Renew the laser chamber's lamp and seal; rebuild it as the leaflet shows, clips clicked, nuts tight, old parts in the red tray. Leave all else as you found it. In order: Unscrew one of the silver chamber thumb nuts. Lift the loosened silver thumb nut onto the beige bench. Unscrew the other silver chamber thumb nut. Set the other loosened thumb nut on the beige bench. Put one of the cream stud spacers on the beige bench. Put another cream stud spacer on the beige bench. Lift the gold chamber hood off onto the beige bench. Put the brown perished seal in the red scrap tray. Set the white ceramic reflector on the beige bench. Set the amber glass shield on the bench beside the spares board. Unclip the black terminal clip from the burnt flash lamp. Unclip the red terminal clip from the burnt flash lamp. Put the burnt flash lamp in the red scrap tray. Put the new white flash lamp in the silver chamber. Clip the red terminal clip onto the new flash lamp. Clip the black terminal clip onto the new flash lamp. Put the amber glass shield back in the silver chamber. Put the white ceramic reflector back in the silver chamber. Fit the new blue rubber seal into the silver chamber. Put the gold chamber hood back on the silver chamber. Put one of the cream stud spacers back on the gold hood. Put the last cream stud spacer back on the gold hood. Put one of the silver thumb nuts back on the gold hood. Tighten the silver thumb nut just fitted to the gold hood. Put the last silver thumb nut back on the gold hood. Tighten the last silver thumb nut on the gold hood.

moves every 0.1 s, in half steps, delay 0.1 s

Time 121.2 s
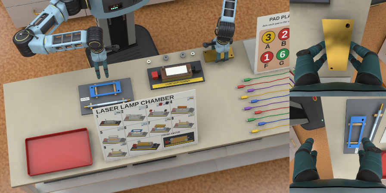C567 R441922471500600500516500401112t519434631i519566631m481566631r481434631e367885476 L579951497500600500482500598050t518533630i519467631m481467631r481533631e585893574

hold
R518500501t500506500i500494500m500494500r500506500 Lt500489498i500519496m500519496r500481496
R541502502t500512500i500488500m500488500r500512500 Lt500496499i500507499m500507499r500494499
R579504501t500512500i500488500m500489500r500511500 L498494500t500501500i500499500m500499500r500501500
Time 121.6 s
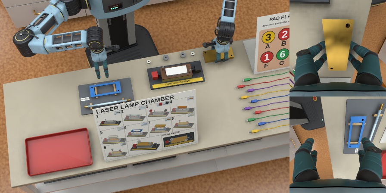C567 R442922471500600500516500401109t519438631i519563631m481563631r481437631e369885475 L579952497500600500483500598050t518533630i519467631m481466631r481533631e585893574

R609508501t500511500i500489500m500489500r500511500 L498488500t500503500i500497500m500497500r500503500
R632510503t500511500i500489500m500489500r500511500 L498472500t500505500i500495500m500495500r500505500
R640510504t500509500i500490500m500489500r500511500 L500454502500498500500t500508500i500492500m500492500r500508500
R644510503500498498500t500507500i500488500m500488500r500512500 L508426501500488500500t500506500i500494500m500494500
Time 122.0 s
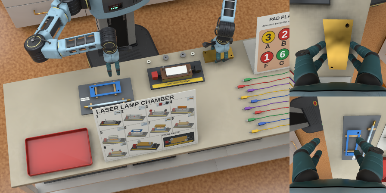C567 R457923471499600500516501401083t519451631i519550632m481550632r481450632e383884468 L579950497500600500483500598057t518537630i519464631m481464631r481536631e585893574

R644510503t500502500i500498500m500498500r500502500e639490484 L516400497500478500500r500504500
R646510503t500509499i500488499m500488499r500512499 L531386493500468500500i500499500m500499500r500501500e497474482
R644510503499500496500t500500499i500501500m500501500r500499500 L545386491502466500500t500500501
R646508503t500498500 L547400490502464500500
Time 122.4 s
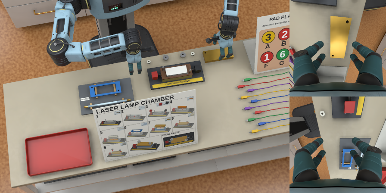C567 R481925471498600501517501401066t519459631i519541632m481541632r481459632e407882464 L581936496500600499473501596068t518542630i519458631m481458631r481542631e585891573

R644510503i500505500m500505500r500495500 L539424492502466500500
R644510501 L523454494500474500500
R640510502 L510478498
R626512502
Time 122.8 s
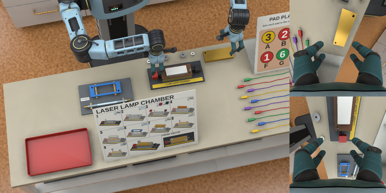C567 R508927471498600501517502401069t519457631i519543631m481542631r481458631e436882471 L589922495499600500454500589068t518542631i519458631m481458631r481542631e585886569

R606516503497498496500
R573518502
R545518501
R522514500
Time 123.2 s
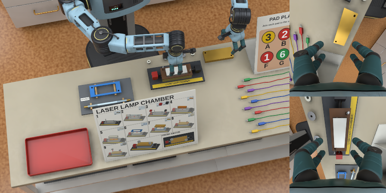C567 R525929471499600501517501402070t519457631i519543631m481543631r481457631e450883480 L589922495500600500453500588068t518542631i519458631m481458631r481542631e585886569

R508510499
R502506500
hold
hold
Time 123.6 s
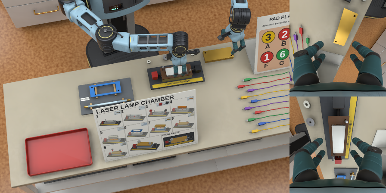C567 R527931471499600501517501402070t519457631i519543631m481543631r481457631e451884481 L589922495500600500453500588068t518542631i519458631m481458631r481542631e585886569

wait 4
L496496501
R496498501
hold
hold
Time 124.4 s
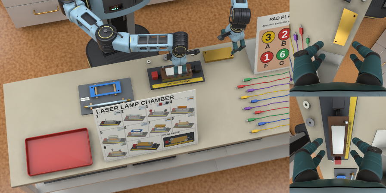C567 R527931471500600500517500402070t519457631i519543631m481543631r481457631e451884481 L589921495500600500453500588068t518542631i519458631m481458631r481542631e585886569

hold
R494514501500502500500
R492530499500504500500
R492548499
R494554499
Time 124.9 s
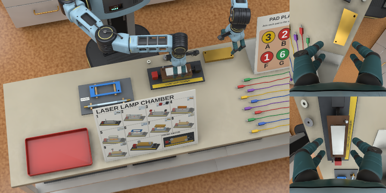C567 R527934471500600500516500401070t519457631i519543631m481543631r481457631e451885480 L589921495500600500453500588068t518542631i519458631m481458631r481542631e585886569

R496546501500500498500
R496534501
R498520500
R496512503
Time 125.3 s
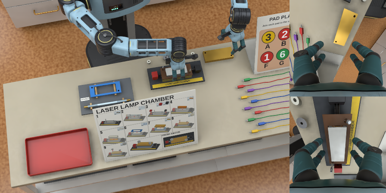C567 R526941470500600500516500401070t519457631i519543631m481543631r481457631e450889479 L589921495500600500453500588068t518542631i519458631m481458631r481542631e585886569

hold
hold
hold
R498498500
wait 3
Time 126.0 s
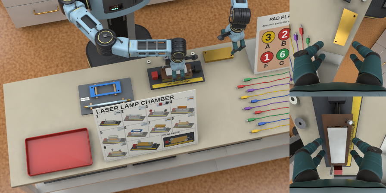C567 R527943470500600500516500401070t519457631i519543631m481543631r481457631e450889479 L589921495500600500453500588068t518542631i519458631m481458631r481542631e585886569

Rt500510500i500490500m500490500r500510500
Rt500503500i500495500m500495500r500505500
Rt500503500
R496494501t500504500i500495500m500495500r500504500
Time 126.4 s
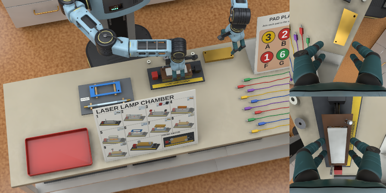C567 R527943470500600500516500401059t519462631i519538631m481538631r481463631e450889479 L589921495500600500453500588068t518542631i519458631m481458631r481542631e585886569

R496478501t500505499i500493499m500493499r500507499
R496456501t500504500i500496500m500496500r500504500
R496422503i500495499m500495499r500505499
R494398501t500508499i500488498m500488498r500512498
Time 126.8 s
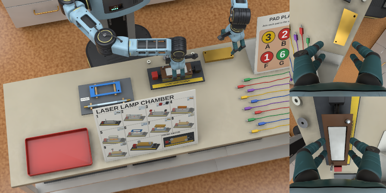C567 R526939470500600500516500401056t519464631i519536631m481536631r481464631e450888479 L589921495500600500453500588068t518542631i519458631m481458631r481542631e585886569

R483398495t500512498i500482497m500482497r500518497
R466414487500502500500
R431444473500504500500
R400468457500506502500
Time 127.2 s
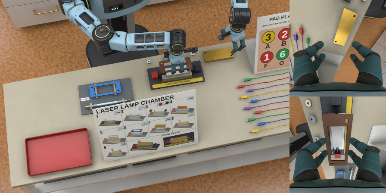C567 R524923469501600500515500401054t519465631i519535631m481535631r481465631e448881479 L589921495500600500453500588068t518542631i519458631m481458631r481542631e585886569

R376488447500508502500
R367498442500508502500
R363504443500508502500
R363506443500508502500
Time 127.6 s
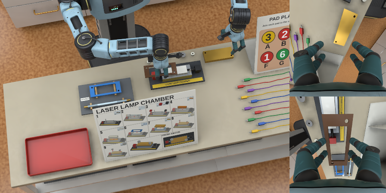C567 R505921460501600500511499401054t519465631i519535631m481535631r481465631e432880470 L589921495500600500453500588068t518542631i519458631m481458631r481542631e585886569

R363506443500508502500
R363506441500508502500
R363506441500506502500
R363508441500506502500
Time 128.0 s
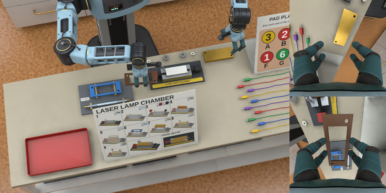C567 R483921451501600499507499400054t519465631i519535631m481535631r481465631e411882464 L589921495499600500453500588068t518542631i519458631m481458631r481542631e585886569

R363508443500506502500e394508509
R363508443500508502500
R363506443500508502500
R363508443502508502500
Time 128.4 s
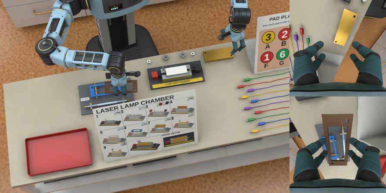C567 R461922441501600499504499400054t519465631i519535631m481535631r481465631e392883465 L589921495500600500453500588068t518542631i519458631m481458631r481542631e585886569

R365506443500508502500
R365506441500508502500
R365506441500508502500
R365506443500506502500
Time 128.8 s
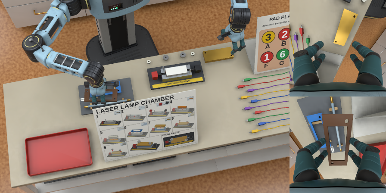C567 R439923431501600500499500400054t519465631i519535631m481535631r481465631e377886470 L589921495500600500453500588068t518542631i519458631m481458631r481542631e585886569

R365506443498506502500
R365506443498506502500
R365506443494508503500
R365506443490508502500
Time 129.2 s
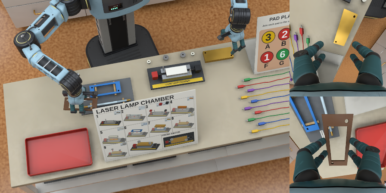C567 R418924422501600500496500400054t519465631i519535631m481535631r481465631e367887476 L589921495500600500453500588068t518542631i519458631m481458631r481542631e585886569

R369506440484508503500
R374506433478508503500
R391504416472508504500
R414502396468508505500
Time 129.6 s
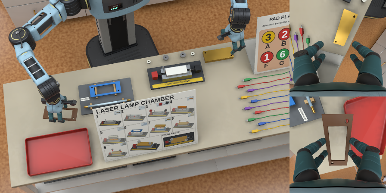C567 R397926411500600492491492401054t519465631i519535631m481535631r481465631e361889481 L589921495500600500453500588068t518542631i519458631m481458631r481542631e585886569

R450500378466506505500e534492474
R481502367464506506500
R505508368469506507500
R514520376477508506500
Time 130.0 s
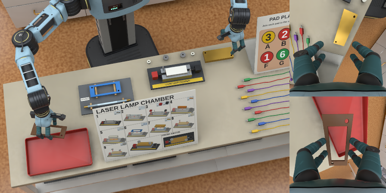C567 R388926391498597475488475404054t519465631i519535631m481535631r481465631e365888478 L589921495500600500453500588068t518542631i519458631m481458631r481542631e585886569

R516546410485506505500
R511570445
R506586475494502501500
R501588492496502501500
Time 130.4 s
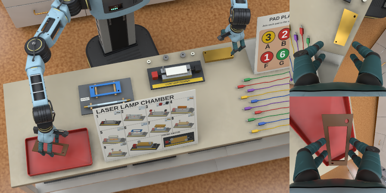C567 R390936376495595468485468407054t519465631i519535631m481535631r481465631e379890469 L589921495500600500453500588068t518542631i519458631m481458631r481542631e585886569

R500572498
R502552502
R502530502
R501516504
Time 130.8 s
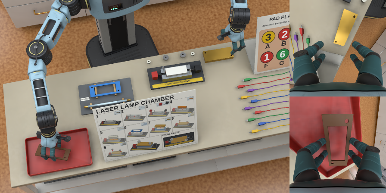C567 R390945375495594467484467407054t519465631i519535631m481535631r481465631e379894469 L589921495500600500453500588068t518542631i519458631m481458631r481542631e585886569

hold
hold
R500500502
hold
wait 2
